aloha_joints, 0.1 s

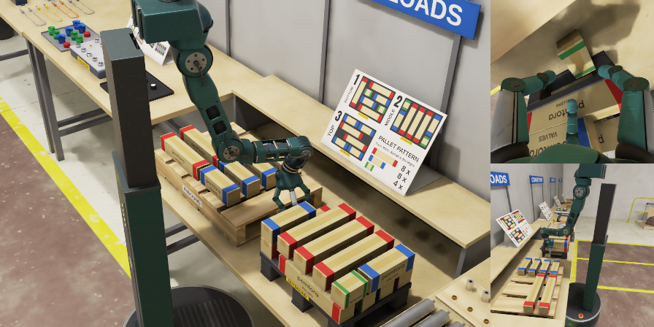R joints 2 11 74 9 -108 45, 407 -41 137, 9 -31 -95, 72 -63 28, 72, tips 0 -39 152, 48 28 154, -34 19 152. Torso joints 767. Base. Camera -315 -1627 1520, 27 78 -56, 95 -33 -1
[0.039, 0.191, 1.291, 0.163, -1.892, 0.786, 0.49, 0.000, -0.039, 0.152, 0.048, 0.028, 0.154, -0.034, 0.019, 0.152, 0.767, 0.000, 0.000, 0.000]

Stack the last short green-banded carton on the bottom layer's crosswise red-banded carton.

[0.039, 0.191, 1.290, 0.163, -1.892, 0.786, 0.52, 0.000, -0.039, 0.152, 0.055, 0.032, 0.153, -0.034, 0.019, 0.152, 0.767, 0.000, 0.000, -0.001]
